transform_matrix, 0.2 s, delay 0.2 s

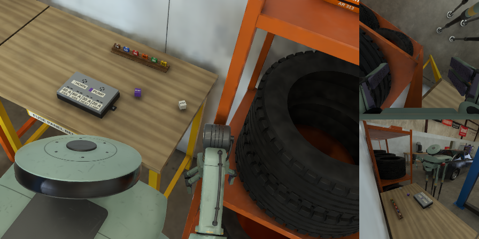R 410 -245 222, -2 -10 -99, -54 84 -7, 120. Base. Camera -134 -289 1234, 58 18 -80, 41 -91 9
matrix: -0.841 -0.540 -0.023 0.410 -0.536 0.839 -0.099 -0.245 0.073 -0.071 -0.995 0.222; gripper: 0.120
base: 0.000 0.000 0.000

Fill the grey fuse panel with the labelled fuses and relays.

matrix: -0.841 -0.540 -0.023 0.410 -0.536 0.838 -0.099 -0.245 0.073 -0.071 -0.995 0.222
base: 0.005 0.017 -0.004
